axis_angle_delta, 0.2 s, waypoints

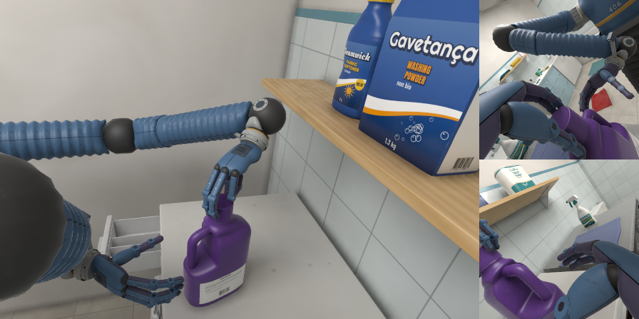R 645 -26 161, 97 24 -10, 24 -97 0, 116, tips 15 -27 139, 23 111 142, 6 111 142, -11 112 137. L 767 -4 276, -21 -21 -96, 68 67 -29, 54, tips 16 -5 146, 23 -75 143, 5 -75 144, -10 -36 57. Camera 646 -496 675, 26 84 -48, 96 -25 8

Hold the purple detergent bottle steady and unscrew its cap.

right position: 0.0 0.0 0.0; rotation: -0.65 0.76 -0.03 0.7; index: 0.0 0.0 0.0; middle: 0.0 0.0 0.0; ring: 0.0 0.0 0.0
left position: 0.0 0.0 0.3; rotation: 0.79 0.08 0.60 0.2; gripper: 3.9; thumb: 0.3 -4.9 -0.3; index: -0.3 3.1 -1.1; middle: 0.1 2.9 -1.3; ring: 0.0 0.1 0.0
